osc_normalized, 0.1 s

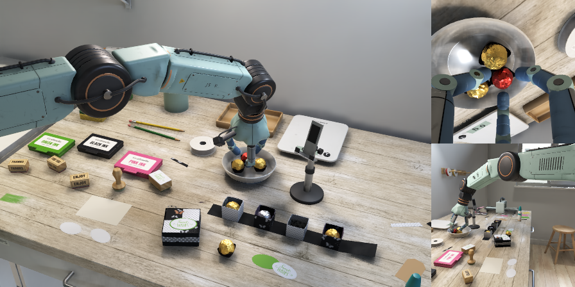R 704 186 40, 12 29 -95, 28 91 31, 37, tips 0 -26 147, 23 13 147, -23 13 147. Camera 243 -721 740, 32 77 -55, 93 -38 1

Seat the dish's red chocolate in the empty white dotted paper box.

[-0.001, 0.003, -0.005, 0.000, 0.000, 0.000, 0.48, 0.000, 0.000, 0.000, 0.000, 0.000, 0.000, 0.000, 0.000, 0.000]
